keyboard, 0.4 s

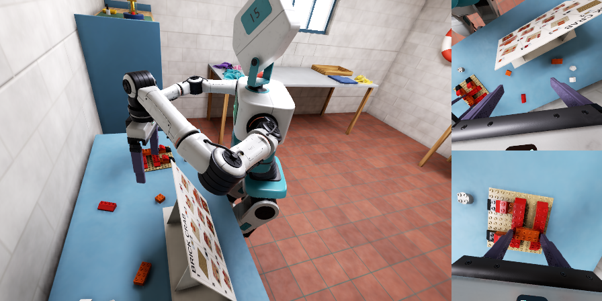R -333 712 943, 0 100 0, -92 0 -40, 74. L -192 463 533, 0 100 0, -2 0 -100, 128. Base. Camera 1533, 7 58 81, 99 -12 0

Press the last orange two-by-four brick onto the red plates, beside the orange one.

R> d17 r63 w28 q5
